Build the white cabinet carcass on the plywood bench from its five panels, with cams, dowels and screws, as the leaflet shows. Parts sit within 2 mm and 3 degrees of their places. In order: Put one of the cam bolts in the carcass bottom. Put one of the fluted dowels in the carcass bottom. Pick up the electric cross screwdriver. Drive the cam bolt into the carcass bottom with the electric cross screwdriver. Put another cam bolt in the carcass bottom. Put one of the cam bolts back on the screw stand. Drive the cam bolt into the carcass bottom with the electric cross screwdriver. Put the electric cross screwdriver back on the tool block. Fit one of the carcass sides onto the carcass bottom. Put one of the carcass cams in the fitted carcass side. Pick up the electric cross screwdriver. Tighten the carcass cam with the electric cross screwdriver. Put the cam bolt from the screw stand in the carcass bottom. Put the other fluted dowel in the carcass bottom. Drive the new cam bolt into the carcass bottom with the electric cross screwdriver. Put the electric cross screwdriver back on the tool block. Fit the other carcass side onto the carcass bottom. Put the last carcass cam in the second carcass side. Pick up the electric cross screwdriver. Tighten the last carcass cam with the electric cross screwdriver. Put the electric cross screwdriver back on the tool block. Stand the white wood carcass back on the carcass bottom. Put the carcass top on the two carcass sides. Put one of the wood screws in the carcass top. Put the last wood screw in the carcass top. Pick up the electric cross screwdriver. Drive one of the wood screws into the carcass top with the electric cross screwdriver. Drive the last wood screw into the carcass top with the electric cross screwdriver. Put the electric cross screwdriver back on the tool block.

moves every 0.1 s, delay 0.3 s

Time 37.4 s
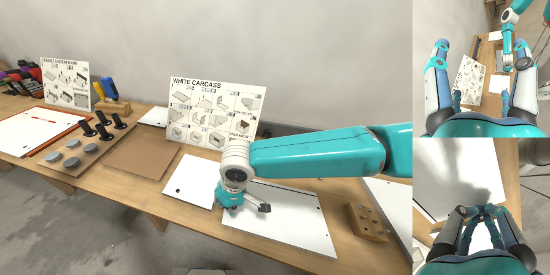C541 R517611292501600500401501483001t500493623i507500623m500507623r493500623e578523272 L456470320588547507525465410126t500573623i573500623m500427623r427500623e379493271 E502542

R500500498501536499500i489498493r511498494
R499500499500540496500i489498494r511498494
R499500499499538495500i489498494r511498494
R501500500498536500500i489498494r511498494
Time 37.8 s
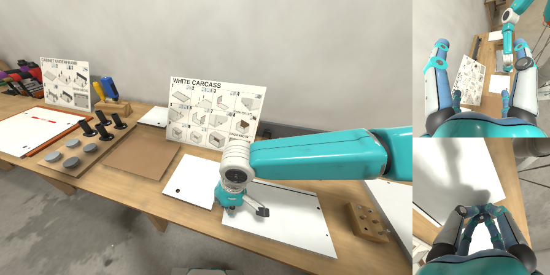C541 R517611292501600500400501503001t500493623i507500623m500507623r493500623e578524271 L456470320588547506525465410126t500573623i573500623m500427623r427500623e379493271 E502542

R503500499500535507500i488498493r511498494
R504500497506535507500i488498493r511498494
R502500495510535502500i488498493r511498494
R498501496507535494500i488498493r511498494e490510489
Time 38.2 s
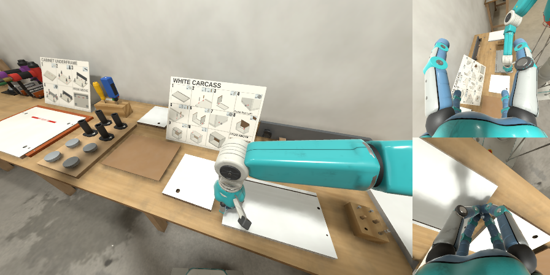C541 R517611292502600498417503555001t500493623i508500623m500507623r493500623e576528267 L456470320588547506525465410126t500573623i573500623m500427623r427500623e379493271 E502542

R496501499501536491500i488498494r511498494
R498500500498537496500i488498494r511498494
R502500499499535503500i488498493r511498494
R503500499500522504500i488498493r511498494
